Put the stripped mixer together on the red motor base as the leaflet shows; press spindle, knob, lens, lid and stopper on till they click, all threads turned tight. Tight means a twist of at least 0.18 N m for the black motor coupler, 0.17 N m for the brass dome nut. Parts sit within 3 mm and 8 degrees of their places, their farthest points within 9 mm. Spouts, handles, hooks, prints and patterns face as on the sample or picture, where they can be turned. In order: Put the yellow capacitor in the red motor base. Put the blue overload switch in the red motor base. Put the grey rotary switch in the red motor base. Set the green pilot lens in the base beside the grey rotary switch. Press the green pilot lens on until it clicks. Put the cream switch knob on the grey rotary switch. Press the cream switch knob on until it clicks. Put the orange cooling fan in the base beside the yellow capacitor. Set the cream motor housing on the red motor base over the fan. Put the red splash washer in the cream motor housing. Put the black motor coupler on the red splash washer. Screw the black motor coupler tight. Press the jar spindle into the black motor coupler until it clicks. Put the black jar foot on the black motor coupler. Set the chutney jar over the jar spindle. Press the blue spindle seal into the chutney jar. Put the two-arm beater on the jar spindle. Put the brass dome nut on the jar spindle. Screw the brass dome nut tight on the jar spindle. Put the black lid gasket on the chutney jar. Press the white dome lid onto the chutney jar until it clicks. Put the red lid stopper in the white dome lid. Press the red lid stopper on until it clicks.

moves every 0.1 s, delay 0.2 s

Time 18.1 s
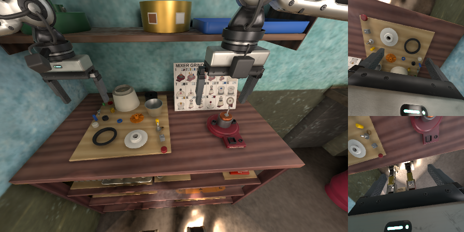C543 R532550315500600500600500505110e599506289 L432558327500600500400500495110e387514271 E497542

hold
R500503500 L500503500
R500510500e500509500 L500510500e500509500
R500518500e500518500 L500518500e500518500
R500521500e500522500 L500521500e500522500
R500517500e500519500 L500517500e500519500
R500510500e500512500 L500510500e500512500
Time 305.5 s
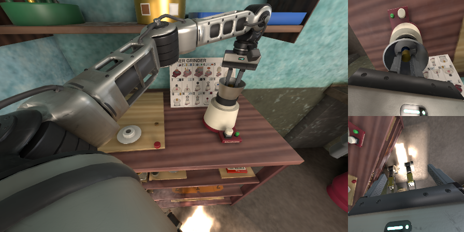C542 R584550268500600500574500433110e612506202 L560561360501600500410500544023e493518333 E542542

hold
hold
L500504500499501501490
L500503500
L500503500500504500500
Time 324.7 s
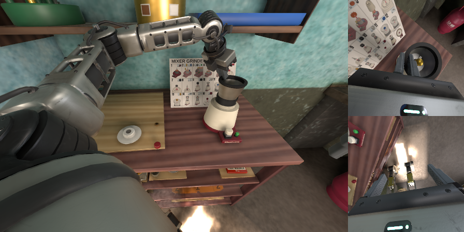C542 R584551268500600500574500433110e612506202 L555554371552579532553500415011e456521341 E542542

L499502500
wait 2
L500502500500500501514
hold
L500500500
hold
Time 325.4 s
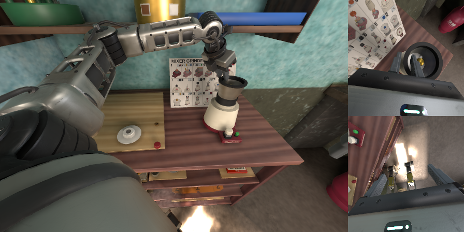C542 R584551268500600500574500433110e612506202 L554555370551580532553500415025e456521341 E542542

L500498500
L500494500
L497488499
L489484496500502500500
L478485493499503501540
L466492490499505501540
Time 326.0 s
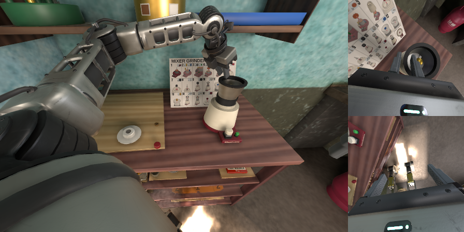C542 R584551268500600500574500433110e612506202 L551550369551580531552500414026e454519341 E542542

L458501487499506501535
L453512485499507502500
L453518484499507502500
L454523485499507502500
L455525485499507502500
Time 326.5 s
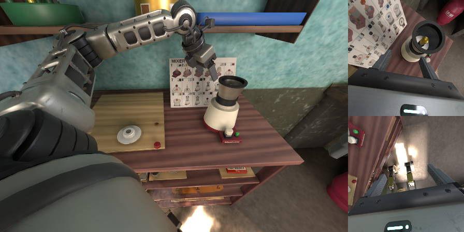C542 R584551268500600500574500433110e612506202 L531552363552581525543500410074e433524336 E542542

L455526485499507502500
L454526485499506502500
L454526485499506502500
L455525485499507502500
L455525485499507502500e467514462
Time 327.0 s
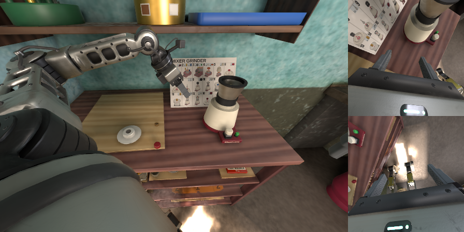C542 R584551268500600500574500433110e612506202 L506566355553583518532501405074e410533323 E542542

L454525485499507502500e470516460
L454525485499507502500
L454525485499507502500
L454526485499506502500
L454526486499506502500e484510457
